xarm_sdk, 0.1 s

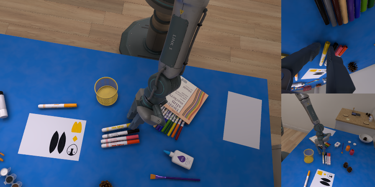R 746 -105 22, 37 -26 -89, 91 31 29, 24. Camera 915 -141 843, -34 5 -94, -13 99 10
arm.set_servo_cartesian([746.0, -105.4, 21.9, 162.0, 20.4, 102.4])
arm.set_gripper_position(226)

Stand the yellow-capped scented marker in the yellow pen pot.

arm.set_servo_cartesian([742.6, -105.9, 16.4, 161.9, 20.4, 102.4])
